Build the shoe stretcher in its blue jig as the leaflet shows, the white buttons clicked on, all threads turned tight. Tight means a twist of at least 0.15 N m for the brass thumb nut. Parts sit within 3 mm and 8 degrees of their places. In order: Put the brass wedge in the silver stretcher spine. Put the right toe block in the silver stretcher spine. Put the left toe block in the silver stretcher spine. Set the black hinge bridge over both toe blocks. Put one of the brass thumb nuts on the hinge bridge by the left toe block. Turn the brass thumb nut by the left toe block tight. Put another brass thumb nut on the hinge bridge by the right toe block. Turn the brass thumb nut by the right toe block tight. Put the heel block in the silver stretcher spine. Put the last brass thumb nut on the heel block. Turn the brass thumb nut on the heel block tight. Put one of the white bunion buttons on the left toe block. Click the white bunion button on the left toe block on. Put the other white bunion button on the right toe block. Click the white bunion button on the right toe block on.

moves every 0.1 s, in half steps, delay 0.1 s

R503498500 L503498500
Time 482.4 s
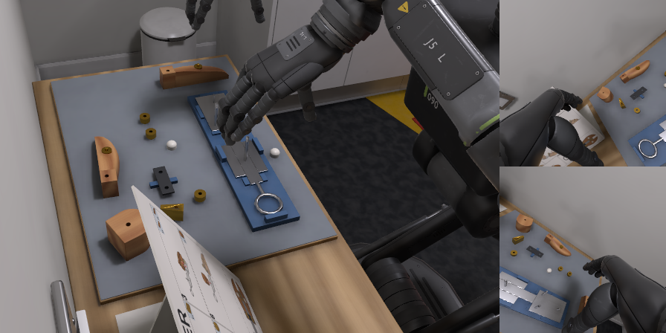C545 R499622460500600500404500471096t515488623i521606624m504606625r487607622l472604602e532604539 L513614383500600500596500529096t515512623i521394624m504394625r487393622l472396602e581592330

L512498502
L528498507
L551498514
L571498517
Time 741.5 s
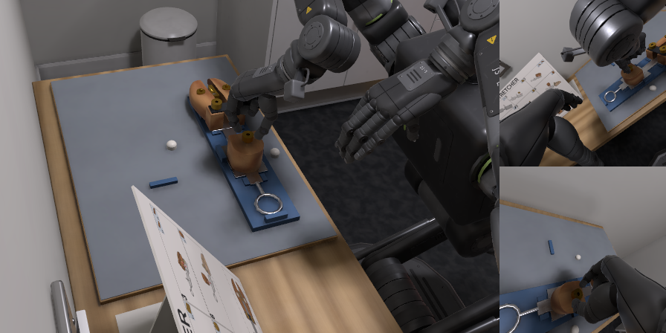C545 R511656426500600500404500528012t515528624i515567625m507543567r490541559l478541554e529591497 L557630396500600500596500529096t515512623i521394624m504394625r487393622l472396602e580604328

R503498503500376500500m500501504r500500504l500500502e482568617
R503498503499376502500r500500502
R502498501499382502500m499500502r500500502
R500498503498388499500r500500502l501500501e488576565
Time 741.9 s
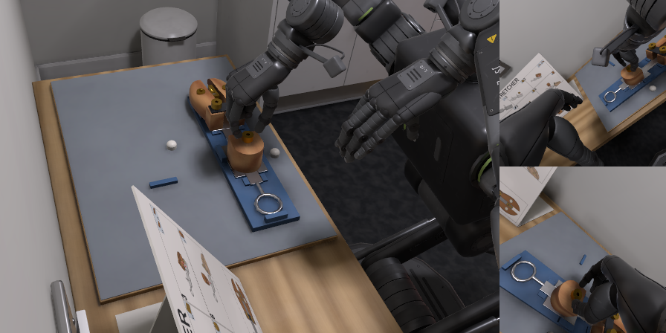C545 R511656426500600501414500449013t515528624i515567626m507543573r490540564l478540557e525602518 L557630396500600500596500529096t515512623i521394624m504394625r487393622l472396602e580604328

R500498500498392499500e480582543
R500498500498392499500l500500501e466596516
R500500500498390499500l500499501
R500500500501386498500
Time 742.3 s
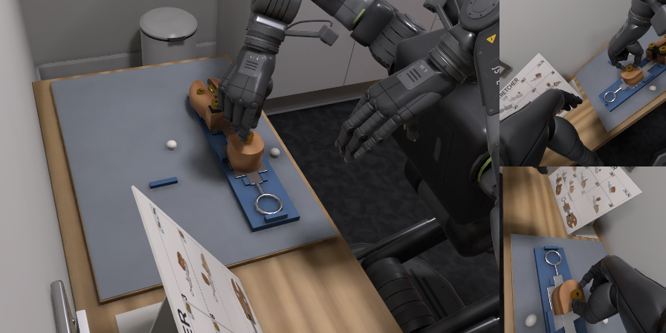C545 R511656427499600500469500405012t515528624i515567626m506543574r490540566l479540558e521618527 L557630396500600500596500529096t515512623i521394624m504394625r487393622l472396602e580604328

R503498500500382500500
R504498498500378500500
R503500500498374499500e463532410
R501502498501374498500
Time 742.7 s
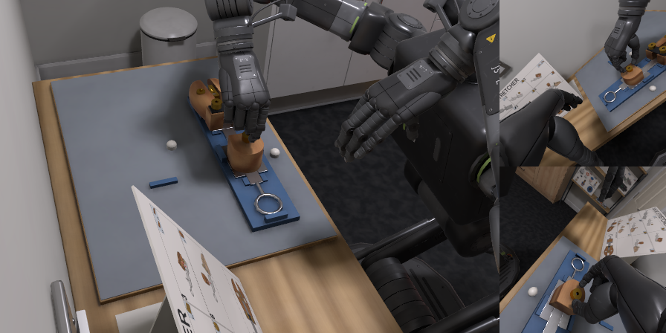C545 R511656427500600500543500410013t515527624i515567626m506543574r490540566l478539559e514630519 L557630396500600500596500529096t515512623i521394624m504394625r487393622l472396602e580604328

R503504500500376500500
R503508500502380501500e482506387
R503510500502392501500e492494403
R503508500502412501500e500476425
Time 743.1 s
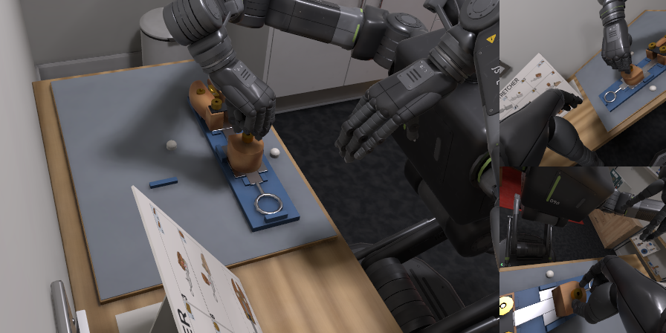C545 R511657427501600499595499468013t515527624i515567626m506543574r490540566l478539559e509634499 L557630396500600500596500529096t515512623i521394624m504394625r487393622l472396602e580603328

R503508500502438501500e504472451
R502504501502468501500
hold
R500498503
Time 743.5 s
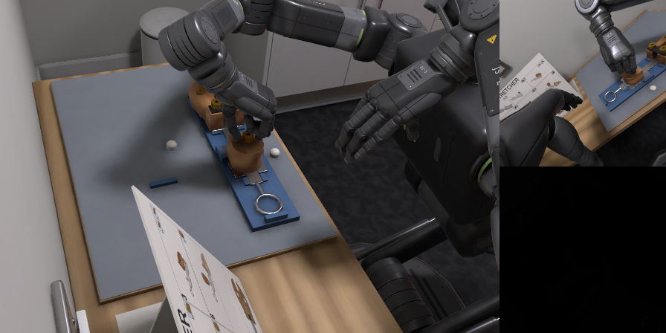C545 R511659426501600499599499512013t515527624i515567626m506543574r490540566l478539559e509630489 L557630396500600500596500529096t515512623i521394624m504394625r487393622l472396602e580603328

hold
Ri500498500
R503498503t500503501i500495500
Ri500494500
Rt499504500i500494500
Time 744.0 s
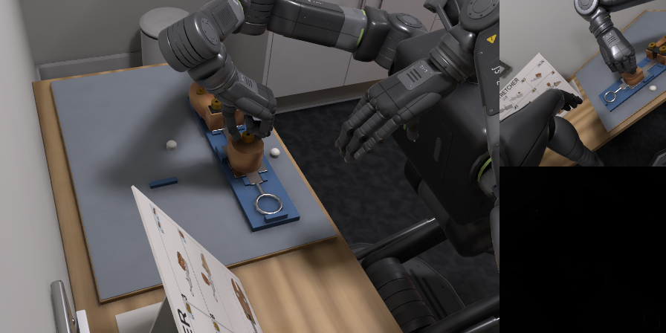C545 R511659426501600500599499513011t515528624i515565626m506543574r490540566l478539559e509630489 L557630396500600500596500529096t515512623i521394624m504394625r487393622l472396602e580603328

Rt500506500i500499500
R502498501500514500500t500505499i500495499
R502498501500532500500t501508498i501490497m500500498r500500498l501500499
R503498503500560500500t501510497i502488496m501500497r500500497l501500497
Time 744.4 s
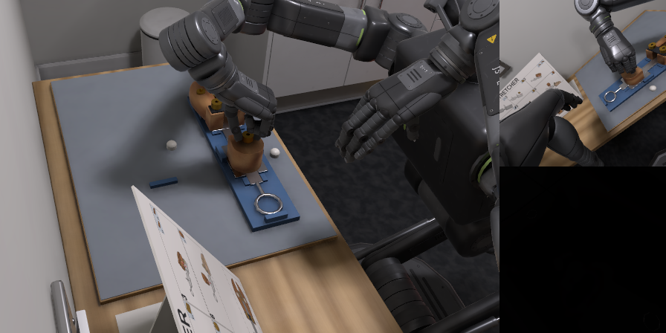C545 R511659427500600500599500510007t515531625i515563626m506543574r490540566l478539559e509630490 L557630396500600500596500529096t515512623i521394624m504394625r487393622l472396602e580604328

R502498504500580500500t501506498i501492498m500500497r500500497
R500498503500598500500i501494498m500500497r500500497l501500497
R500498503500604500500t501508498i501493498m500500497r500500497
R500498503500592500500t502509497i502491497m500500497r500500497l500500498
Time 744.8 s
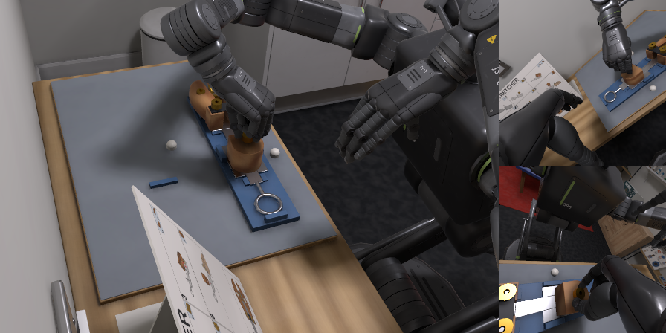C545 R511659427500600500594500465007t515531625i515562626m506543570r490540563l479539556e510631501 L557630396500600500596500529096t515512623i521394624m504394625r487393622l472396602e580604328

R500498503500566500500t502510497i502489497m500500497r500500497l500500498
R502496501500546500500t502511497i501488496m500500497l500501498
R502496501500536500500i501487496m500500497r500501497l500501498
R502496501499534502500m500500497
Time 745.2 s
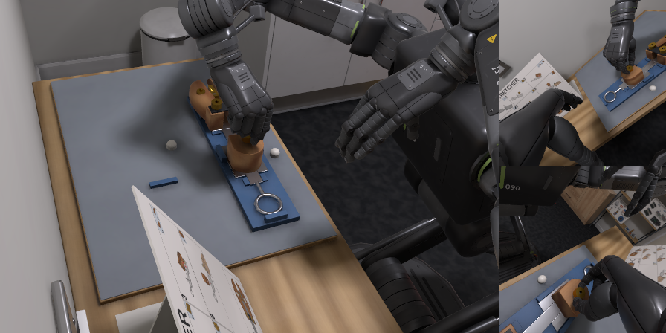C545 R511659427501600501566500425006t514531624i516562626m506544567r490540559l479540553e512631513 L557630396500600500596500529096t515512623i521394624m504394625r487393622l472396602e580604328

R502496501499536502500t502511497m500501498l500501499
R502498501500546500500m500501498r500501499l500501499
R502498501500570500500
R502496504500594500500
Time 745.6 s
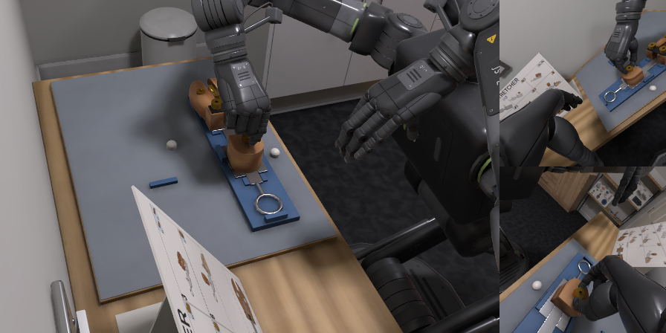C545 R511659427500600500546500411007t515531624i515562626m506544563r490541557l478541552e514630519 L557630396500600500596500529096t515512623i521394624m504394625r487393622l472396602e580604328

R502496504500606500500i502488496r499501499l500501500
R503496503500610500500
R503498500500610500500
R503496500502612501500
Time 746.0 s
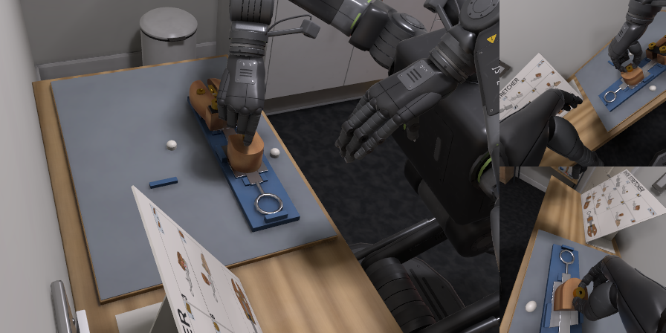C545 R511659427501600501484501401007t515532624i515562626m506545563r490542556l478542551e519623527 L557630396500600500596500529096t515512623i521394624m504394625r487393622l472396602e580604328

R503496500502610501500
R503496500502610501500
R503496500499610502500
R503496500500612503500
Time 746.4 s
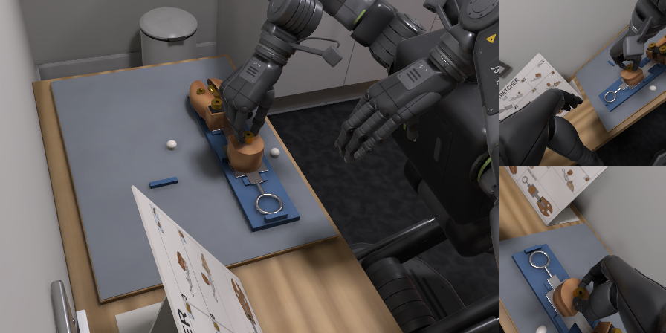C545 R511659427502600500423501436007t515532624i515562626m506545563r490542556l478542551e521612522 L557630396500600500596500529096t515512623i521394624m504394625r487393622l472396602e580604328

R503496500502610501500
R503496500502610501500
R503496500500612500500
R503496500500610500500
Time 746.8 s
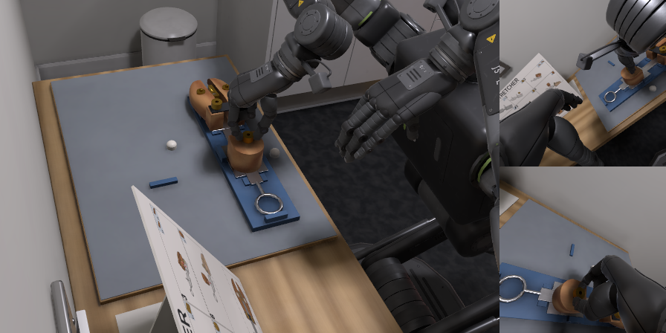C545 R511659427501600498400501502007t515532624i515562626m506545563r490542556l478542551e522602505 L557630396500600500596500529096t515512623i521394624m504394625r487393622l472396602e580604328

R503496500501610498500
R502496501503610500500
R503496500503608500500
R503496500503602500500
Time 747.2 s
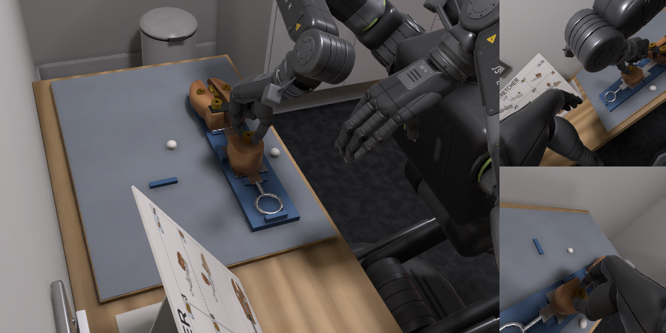C545 R511659427500600497426502567007t515531624i515562626m506545563r490542556l478542551e522599488 L557630396500600500596500529096t515512623i521394624m504394625r487393622l472396602e580604328

R503496500501586498500
R502496501500568500500
R502496501500544500500
R502496501500522500500t504511497r500501499
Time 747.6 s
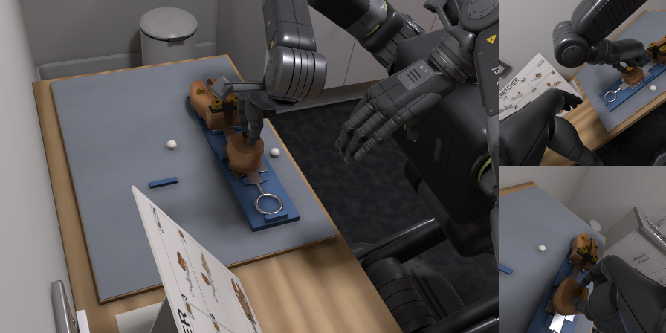C545 R511659427498600498475501597007t515531624i515562626m506545563r490542556l478542551e523600479 L557630396500600500596500529096t515512623i521394624m504394625r487393622l472396602e580604328

hold
hold
Rt501508498i501491497e512484495
R502496501500498500500t500503499i500497499e518476494
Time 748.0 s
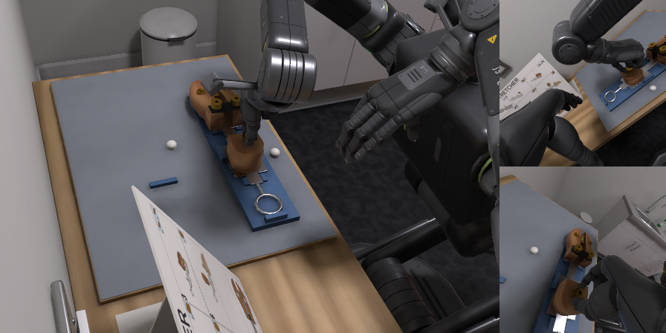C545 R511659427498600499484501599007t516531624i515562626m506545563r490543556l478542551e523600478 L557630396500600500596500529096t515512623i521394624m504394625r487393622l472396602e580604328

R503490500500484500500t500499500i500501500e528464494
R503486500501464498500i500501500e536456501
R502482501501436498500t500498500i500501500e545446514
R502484501501416498500t500497500i500502500e535456534
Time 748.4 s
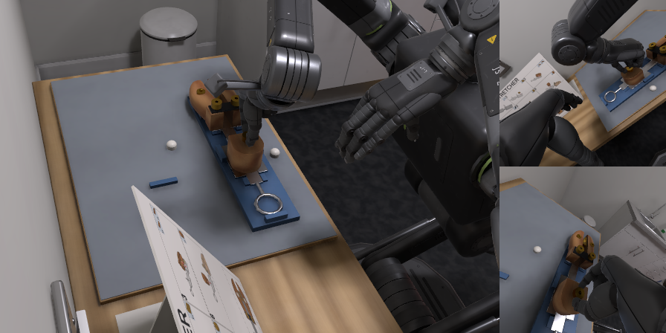C545 R511658427499600499475501597009t516530624i515564626m506545563r490543556l478542551e528594477 L557630396500600500596500529096t515512623i521394624m504394625r487393622l472396602e580604328

R503488503501396498500t500497500i500503500e514476558
R500494503501384498500m500500502r500498502l500499502e494496580
R500498503502378501500m500500504r500499504l500499503e477520597
R502500501502376501500m500500507r500497505l501498505
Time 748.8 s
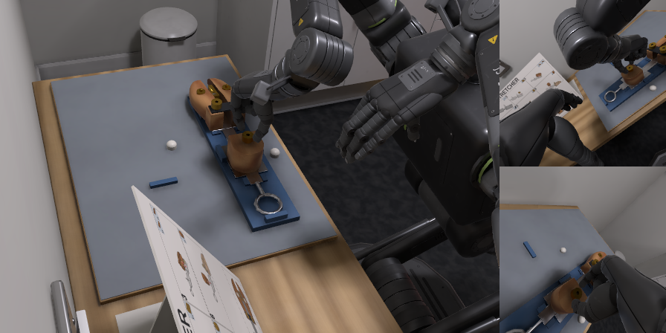C545 R511656426501600500423501563014t515527624i515567626m506545563r490542556l478542552e532588487 L557630396500600500596500529096t515512623i521394624m504394625r487393622l472396602e580604328

R503500503502374501500r500499506l501499503
R502496501500376500500m500500503r500500504e479556623
R503496503500376500500m500500502r500501503l500500502
R503498503498376499500m500500502r500500502e487576611
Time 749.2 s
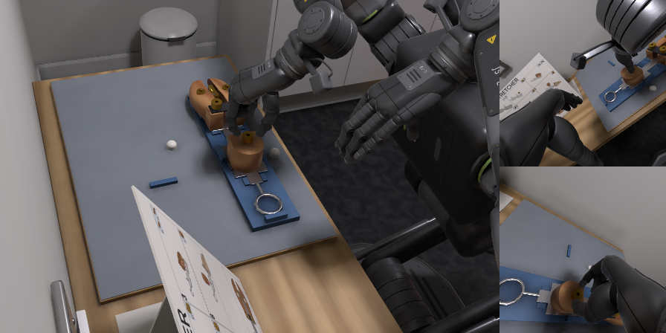C545 R511656426500600501401500487014t515527624i515568626m507544570r490540563l478540556e526596507 L557630396500600500596500529096t515512623i521394624m504394625r487393622l472396602e580604328

R500500503498380499500m500500502r500500502
R499498502497386500500m500500502l500500501
R500498500497390500500m500500502r500500501
R500498500498392499500l501500501e467592515
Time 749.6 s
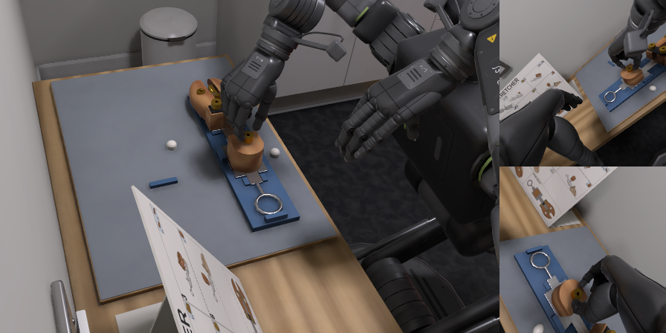C545 R511656427500600501439500421014t515527624i515568626m507544572r490541565l478540558e524610525 L557630396500600500596500529096t515512623i521394624m504394625r487393622l472396602e580603328

R502498501501392498500m500500502
R502500501501386498500l501499501
R503498500500380500500
R501498498498378499500
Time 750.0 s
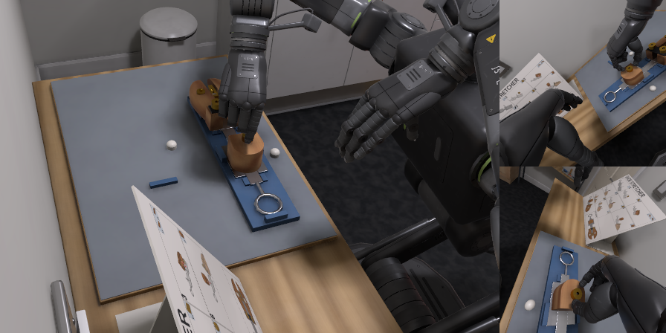C545 R511656427499600501506501400014t515527624i515568626m507544574r490540566l479540559e518625525 L556630396500600500596500529096t515512623i521394624m504394625r487393622l472396602e580604328

R501500498498376499500e463532410
R503502500500374500500
R503504500500376500500
R503506500502378501500e482508387
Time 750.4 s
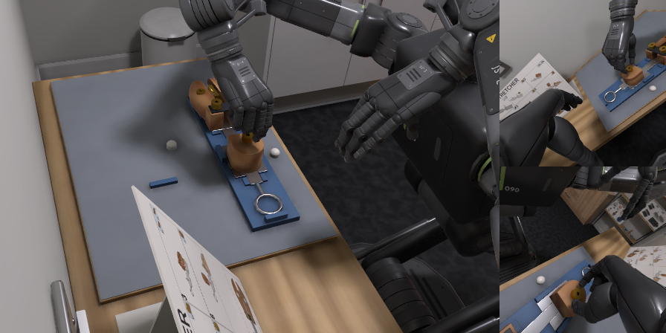C545 R511656427500600499575500434014t515527624i515568626m507544575r490540566l479539559e511632510 L557630396500600500596500529096t515512623i521394624m504394625r487393622l472396602e580603328

R503510500502392501500e490496401
R503510500502412501500e500476428
R503508500502438501500e504470451
R502502501502468501500
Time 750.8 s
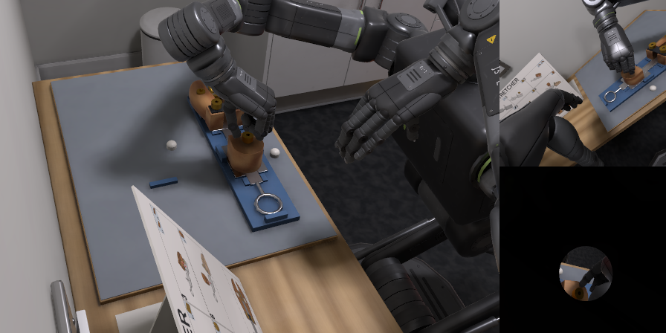C545 R511658426501600499600499500014t515527624i515568626m507544575r490540566l479539559e509632492 L557630396500600500596500529096t515512623i521394624m504394625r487393622l472396602e580604328

R503500503502488501500
hold
hold
Rt500501500i500497499
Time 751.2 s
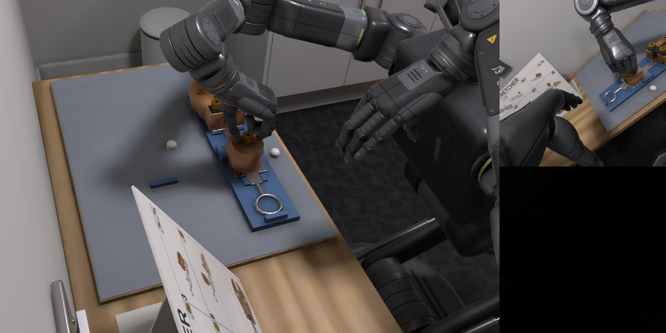C545 R511659427500600499599500514014t515527624i515568626m507544575r490540566l479539559e509630489 L557630396500600500596500529096t515512623i521394624m504394625r487393622l472396602e580603328

Rt499505500i500493500
R500498500t500505500i500494500
Rt500504500i501495500
Rt500501499
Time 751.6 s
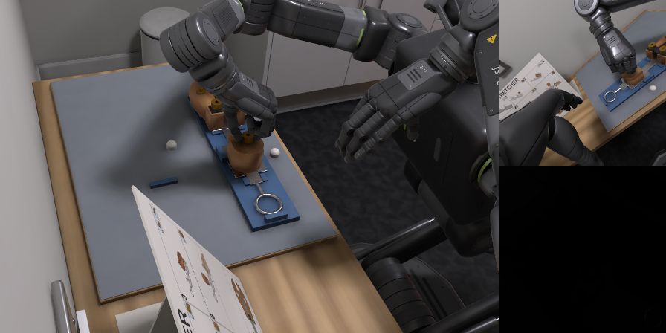C545 R511659427500600500599500514008t515530625i515563626m507544575r490540566l479539559e509630489 L557630396500600500596500529096t515512623i521394624m504394625r487393622l472396602e580603328

R502498501500514500500t500505499i501492498m500500498r500500499l500500499
R502498501500532500500t501509497i502488496m500500497r500500497l500500497
R500498503500560500500t501511497i502487496m500500497
R500498503500582500500m500500497r500500497l501501497
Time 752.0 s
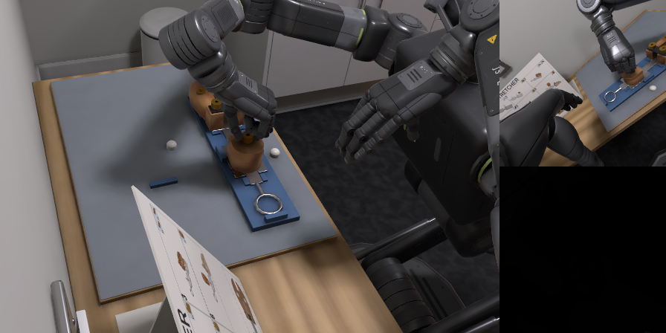C545 R511659426500600500600500501007t515531624i516561626m507544572r490540564l479539557e509630491 L557630396500600500596500529096t515512623i521394624m504394625r487393622l472396602e580604328

R500498503500598500500i501488496m500500497r500500497
R500498503499606502500m500500497l501501498
R500498503499610502500m500500497r500500497l500500498
R500496503499612502500
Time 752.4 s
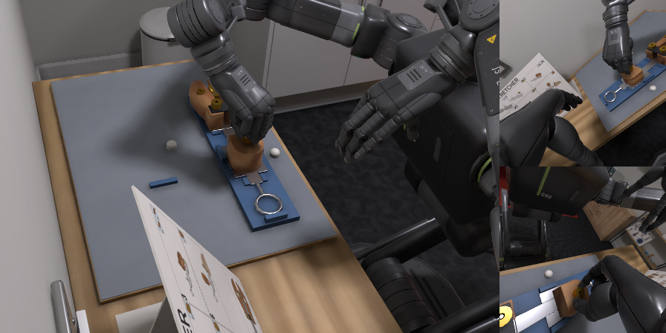C545 R511659426499600500582501442007t515531624i516561626m507544569r490540561l479540555e510631505 L557630396500600500596500529096t515512623i521394624m504394625r487393622l472396602e580604328

R500496503500612500500t502510497m500500497r500501497l500500498
R502496501500610500500
R502498501500610500500m500500497r500501498l500501498
R502496501499612502500
